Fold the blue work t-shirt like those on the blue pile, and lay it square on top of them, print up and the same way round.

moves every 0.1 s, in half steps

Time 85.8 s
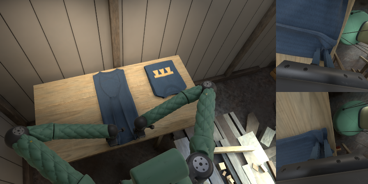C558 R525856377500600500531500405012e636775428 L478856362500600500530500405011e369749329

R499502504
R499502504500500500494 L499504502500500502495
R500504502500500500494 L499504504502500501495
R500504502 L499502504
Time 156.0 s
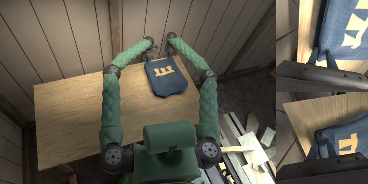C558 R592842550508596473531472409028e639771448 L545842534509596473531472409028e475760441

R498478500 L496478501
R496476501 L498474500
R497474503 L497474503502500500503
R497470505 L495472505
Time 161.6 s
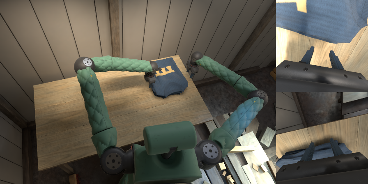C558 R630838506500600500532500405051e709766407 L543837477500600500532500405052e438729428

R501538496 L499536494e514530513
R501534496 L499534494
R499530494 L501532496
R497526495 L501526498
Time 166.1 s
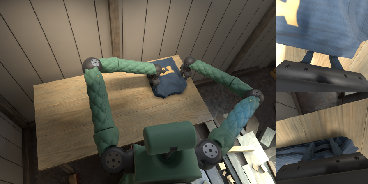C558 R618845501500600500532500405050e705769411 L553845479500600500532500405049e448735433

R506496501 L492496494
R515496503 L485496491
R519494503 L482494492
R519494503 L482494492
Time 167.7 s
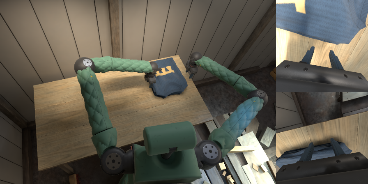C558 R628836505499600499531499405061e708765407 L544836477500600500532500405060e438729428

R497456503 L499456504
R494454501501500498505 L501454506500500500505
R492452502 L503452505
R490448502500500500506 L504450507500500500506
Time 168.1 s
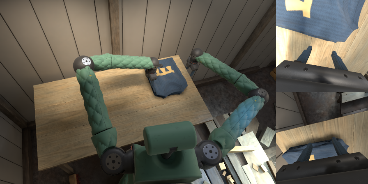C558 R628826506500600500531500405072e708762408 L545826479500600500532500405073e438725426

R490444502 L504446509e513486501
R488442503500500500505 L506444509502500500505e519482502
R486444501 L511444510e517486502
R486442501500500500506 L511444510500500500505e517492504
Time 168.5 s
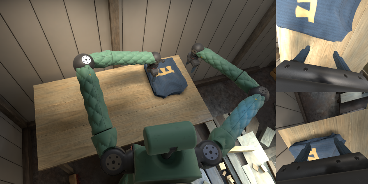C558 R625814507500600500531500405083e707758409 L547814481500600500532500405083e439719425

R486442501 L509444510e520492505
R486444501500500500505 L511444510500500500506e520494505
R484444502 L511444510e522492505
R485448499500500500506 L510448508500500500505e522492505
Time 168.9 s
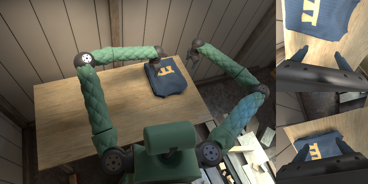C558 R622803508500600500531500405094e705753411 L550803484500600500532500405094e441714424

R485450499 L510450506e522494505
R487454499500500500505 L510454506500500500506e522498507
R487456497 L510458506e520498507
R489460497500500500505 L507462504500500500505e520498507
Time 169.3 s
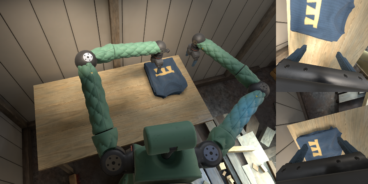C558 R620793508500600500531500405104e703750412 L552793486500600500532500405105e444710423

R491464496 L507466502
R491468496500500500506 L506470501500500500505
R491474498 L504474501
R493480498 L504478499
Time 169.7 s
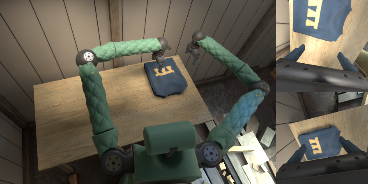C558 R618788508499600500531500405110e702747413 L554788487500600500532500405110e446708423

R497486497
L498494499
hold
hold
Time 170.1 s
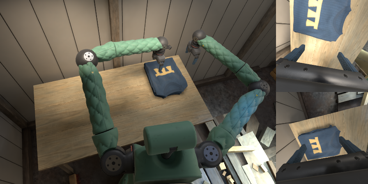C558 R619787508500600500531500405110e702747413 L554787487500600500532500405110e446708423

R495506495500500500490 L501508496502500500490
R494518491500500500481 L503518495502500500482
R491528490 L505528495e518522516
R489532488500500498483 L506532492500500500476e518524516
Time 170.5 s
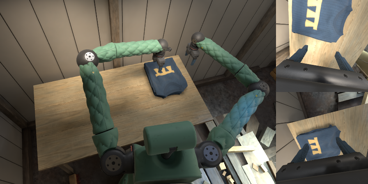C558 R617792506500600499531499405083e702748413 L555792486500600500532500405083e447709424

R488536486 L508536490e519528518
R486540483502498500491 L510542491500500498491e519532520
R485544481 L512544491
R485546481500500500491 L512546489500500500492
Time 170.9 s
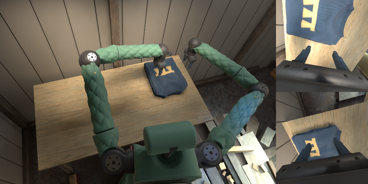C558 R615802503500600500532500405065e703752412 L558802485500600500532500405065e448713426

R483550480 L514552488
R483552480500500500491 L514554490500500500491e526536522
R485552481 L512550491e528532520
R485550481500500500491 L510550491502500500491
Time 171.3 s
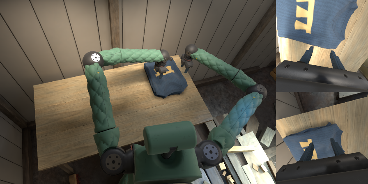C558 R612814499500600500532500405047e703757412 L561814483500600500532500405047e452718429

R486548483e490522511 L508550492
R488548484500500500491e490520511 L508548492500500500491
R491544488e494524508 L508546492
R493544489e491522506 L507542494
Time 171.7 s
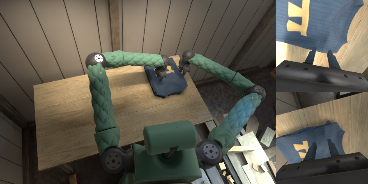C558 R610824497500600500532500405038e704761412 L563824482500600500532500405038e455723432

R494538493e490520511 L503538495
R495530495 L501532496
R495524495 L499526496
R497520497 L500520498502500500497
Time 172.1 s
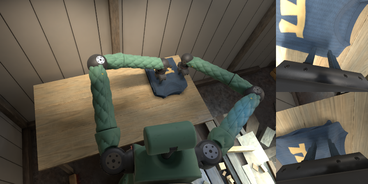C558 R609832496500600500532500405038e703763413 L563832482500600500532500405038e456728433

L500510498
hold
hold
R497498497
hold
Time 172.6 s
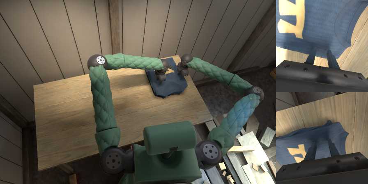C558 R609834496500600500532500405038e703764413 L564834482500600501532500405035e456729434

hold
hold
R500498498 L497500497
R500502498 L497504497
R498506499 L500506498
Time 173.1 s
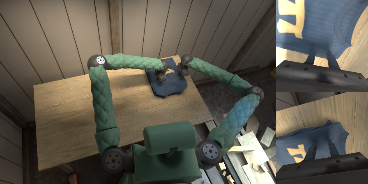C558 R609834496500600500532500405038e703764413 L563834482500600500532500405035e456729434

R498508499 L500508498
R500508498502500500500 L498508499e512516507
R500508498 L497508497e512516507
R497506497 L499508496e512518507
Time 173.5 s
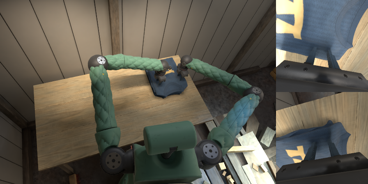C558 R609837496500600500532500405038e703765413 L564837482500600500532500405035e457730434

R497506497 L498508499
R498508499 L498508499
R498508499 L498508499
R500508498500500500497 L500508498
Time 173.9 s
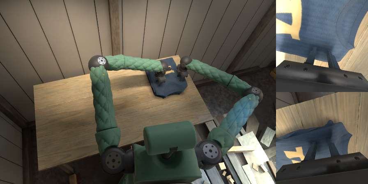C558 R609839496500600500532500405038e703766413 L564839482500600500532500405035e457732434

R500508498500500500496 L500508498
R500508498500500500508 L497508497
R497508497 L497508497
R497506497 L497508497
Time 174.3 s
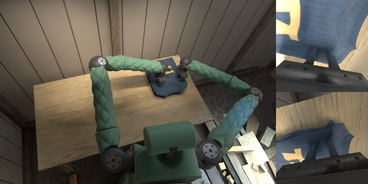C558 R609842496500600500532500405036e703768413 L564842481500600500532500405035e457733435

R498506499 L498508499
R498508499 L498508499
R500510498 L500508498
R500510498 L500508498500498500500
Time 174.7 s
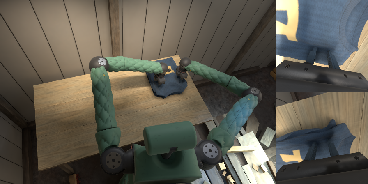C558 R609844496500600500532500405035e703768413 L564844481500600500532500405035e457735435

R500496498 L498496499500500500500
hold
hold
L500498498
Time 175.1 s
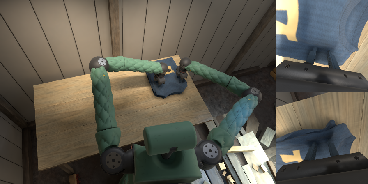C558 R609844496500600500532500405036e703769413 L563844481500600500532500405035e457735435

hold
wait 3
R500492498 L500492498
R500484498 L498486499
R498478499 L498480499
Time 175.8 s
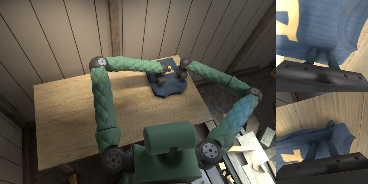C558 R609843496500600500532500405036e703768413 L564843482500600500532500405035e457734435

R498476499 L498476499
R498472499 L498472499
R498468499 L496470499
R498466500 L496466499e506496501
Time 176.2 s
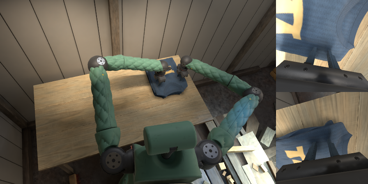C558 R609838496500600500532500405036e703766413 L563838482500600500532500405035e456732434

R498464500 L496464499e506494501
R496460501 L496460499e502494500
R497458503500500500508 L494458499500500500509e502496500
R497454503 L492456500e500494498
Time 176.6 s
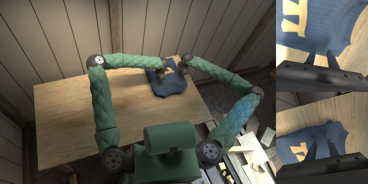C558 R609830497500600500532500405039e703763413 L562830482500600500532500405035e454727433

R497452503500500500512 L490454502500498500516e500494498
R495452503 L488450503e500494498
R495450503500500500507 L490450502500500500508e499490496
R495448505 L490448502e500494498
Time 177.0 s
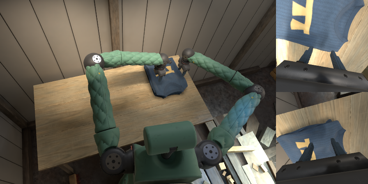C558 R608819498500600500532500405058e702759413 L561820483500600500533500406059e452722431

R495448505500500500508 L490448502500500500507e500494498
R495446505 L488448503e499490496
R497448503500500498507 L486448503500500500507e499490496
R497448505 L489448505e501492498
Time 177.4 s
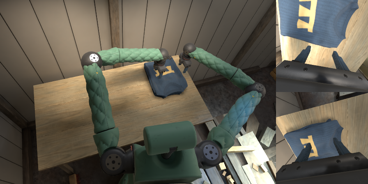C558 R608809500500600500532500405073e701755414 L558809484500600500533500405073e450717428

R495448505500500500507 L489448505500500500508e501494498
R495450505 L488452503e502496500
R495452505500500500508 L490452502500500500507e504494499
R497452505 L490454502e504494499
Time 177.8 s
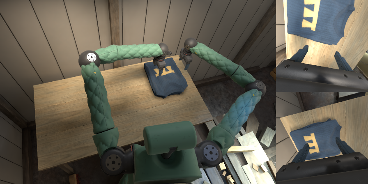C558 R607798502500600500532500405088e700751415 L557798486500600500533500405088e448713426

R497458503500500500507 L490456500500500500507e504496499
R495460503 L490460500e504498501
R494462501502500500507 L492464502500500500508e507502502
R496466501 L492466502e509502504
